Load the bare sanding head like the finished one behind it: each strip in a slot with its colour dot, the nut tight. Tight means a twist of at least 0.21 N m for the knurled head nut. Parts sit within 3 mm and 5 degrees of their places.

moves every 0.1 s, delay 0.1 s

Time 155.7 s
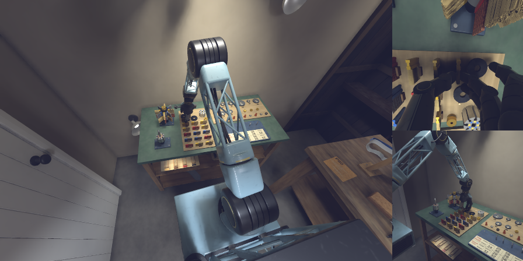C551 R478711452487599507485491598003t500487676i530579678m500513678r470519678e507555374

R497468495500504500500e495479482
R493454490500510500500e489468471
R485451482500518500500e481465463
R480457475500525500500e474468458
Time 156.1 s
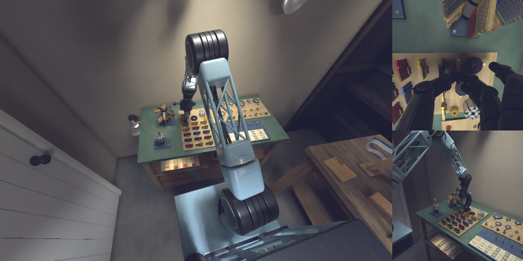C551 R477697449487599508495491599003t500487676i530579678m500513678r470519678e503543363

R477462472499528500500e470472456
R478465472499528500500
R479469474500527500500
R480472474500526499500
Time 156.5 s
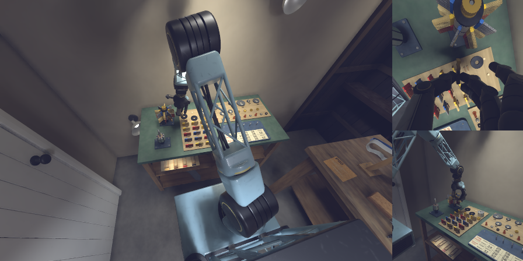C551 R468681437491599512534492594003t500487676i530579678m500513678r470519678e492532345

R479472474499525499500
R478476474499526500500
R478482474500527500500
R478487473500528499500
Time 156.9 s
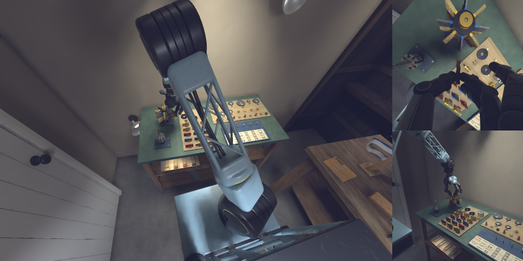C551 R460671428495599514563492578003t500487676i530579678m500513678r470519678e485528333

R477488473499528499500
R477491472499529499500
R477496470500530500500
R475500469500531500500
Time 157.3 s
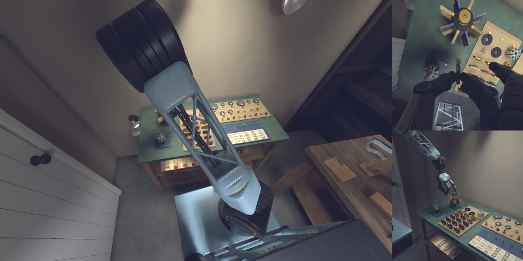C551 R449666415503599515591492541003t500487676i530579678m500513678r470519678e471527314

R474501468500533499500
R472501467499535499500
R471500464499537500500
R471502464500538500500e469519465
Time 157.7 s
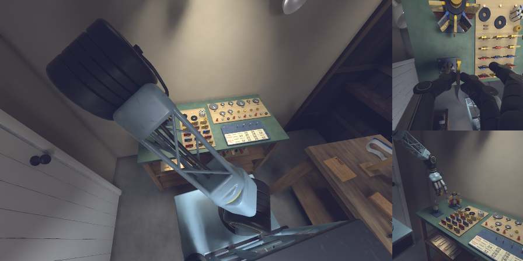C551 R439666401509599511599491493003t500487676i530579678m500513678r470519678e459532301

R471507463500538499500e467523466
R474517469499532499500e471524476
R484529481499520500500
R495537494500509500500
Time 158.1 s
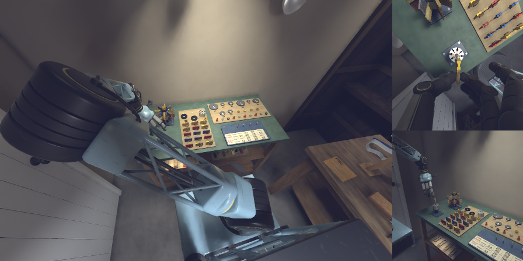C551 R428669388514599506586491449003t500487676i530579678m500513678r470519678e449539291

R500538499
R501531499
R501518500500500501500
R500508500
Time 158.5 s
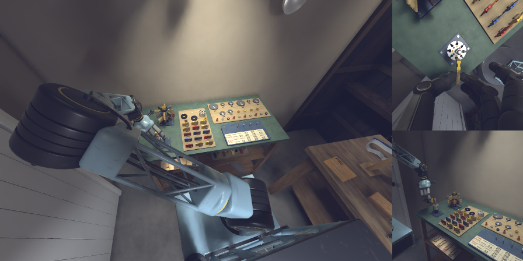C551 R427684386515599505581491442003t500487676i530579678m500513678r470519678e442547293

hold
R501501500
hold
hold
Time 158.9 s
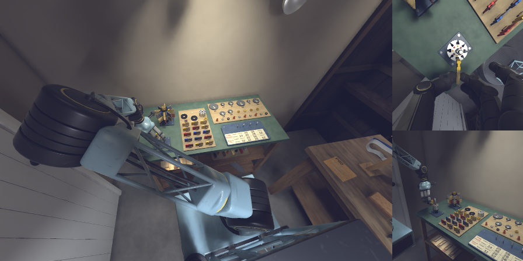C551 R427686386514599505581491442003t500487676i530579678m500513678r470519678e442548294

hold
R500501500501500501500
R501503500502501502500
R501504500502501502500
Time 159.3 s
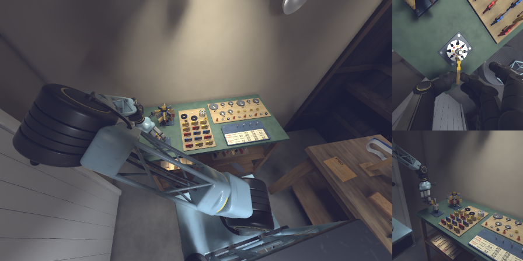C551 R427687386513599506581492442003t500487676i530579678m500513678r470519678e442548293

R500504500
R500504500
R500504500
R500503500
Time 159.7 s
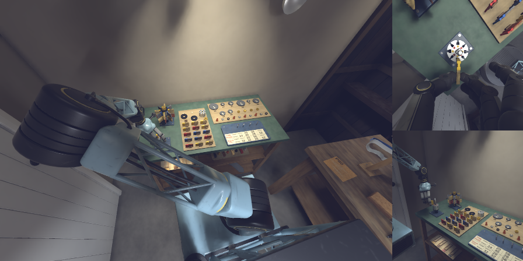C551 R427689386512599507581494441003t500487676i530579678m500513678r470519678e442548294

R500503500
R501504500
R501504500
R500503500
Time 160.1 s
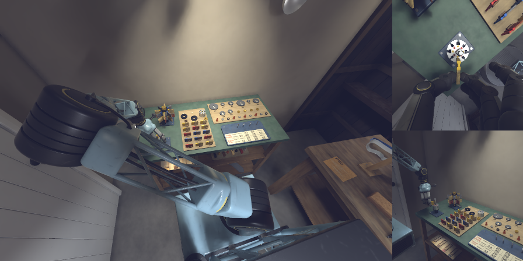C551 R427690386512599507581494441003t500487676i530579678m500513678r470519678e441549294

hold
hold
R501500500
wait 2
R500504500
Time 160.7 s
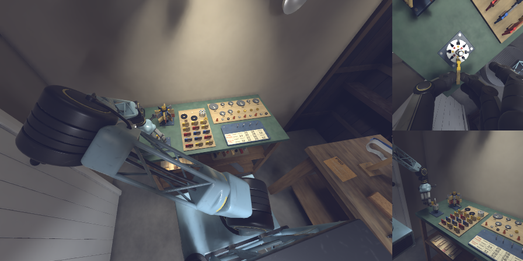C551 R427691386512599507581494441003t500487676i530579678m500513678r470519678e441549294

R500508500499500500500
R500512500
R501514500
R501515500
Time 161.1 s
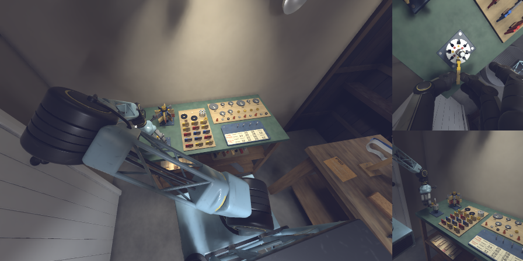C551 R427695386512599506581494442003t500487676i530579678m500513678r470519678e440552296

R500514500
R500510500
R500505500
hold
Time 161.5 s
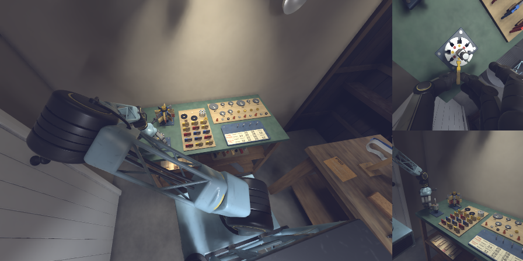C551 R427700386512599506581494441002t500487676i530579678m500513678r470519678e438554298

hold
Rt500492500m500507500
Rt500487499m500507499
Rt500489499
Rt500492499m500506499
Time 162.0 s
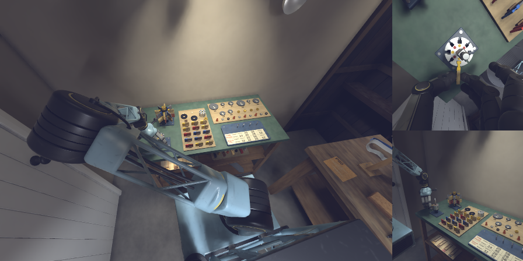C551 R427700386512599506581494442010t500483676i530579678m500517678r470519678e438554298

Rt500501500m500502500
Rt500504500
Rt500505501m500499501
hold
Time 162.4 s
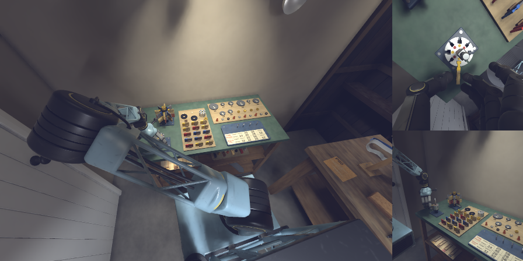C551 R427700386512599506581494441019t500479675i530579678m500521677r470519678e438554298

hold
Rt500501500
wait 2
R501495500
R502488500500499500500
R508472501500494500500
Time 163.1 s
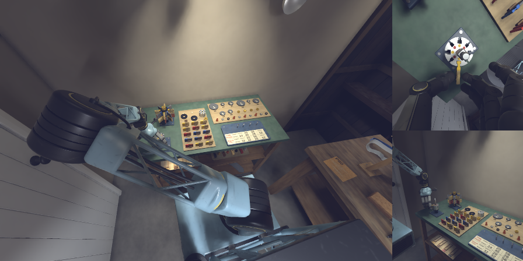C551 R427698386512599506581494442016t500481676i530579678m500520678r470519678e439552297

R516459504500488500500
R530456508500477500500
R543461511500468499500
R548474514500463499500
